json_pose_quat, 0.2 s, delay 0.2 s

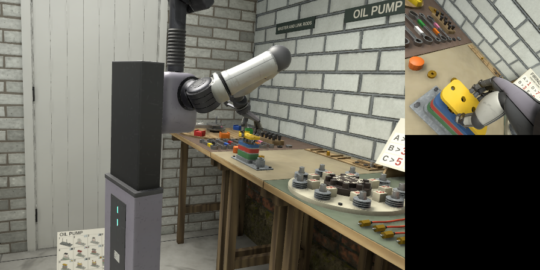R 435 -23 973, 2 9 -100, 97 -25 0, 46, tips 13 9 105, 18 67 105, 4 68 105, -11 68 102. Base. Camera -648 -1105 1203, 60 79 -16, 80 -60 6
{"arm": {"position": [0.435, -0.023, 0.973], "rotation": [0.029, -0.791, -0.610, -0.036], "gripper": 0.046, "thumb": [0.013, 0.009, 0.105], "index": [0.018, 0.067, 0.105], "middle": [0.004, 0.068, 0.105], "ring": [-0.011, 0.068, 0.102]}, "base": [0.000, 0.000, 0.000]}

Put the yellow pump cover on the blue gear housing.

{"arm": {"position": [0.434, -0.023, 0.951], "rotation": [0.029, -0.790, -0.611, -0.036], "gripper": 0.031, "thumb": [0.015, 0.039, 0.098], "index": [0.018, 0.052, 0.102], "middle": [0.003, 0.058, 0.103], "ring": [-0.010, 0.065, 0.101]}}
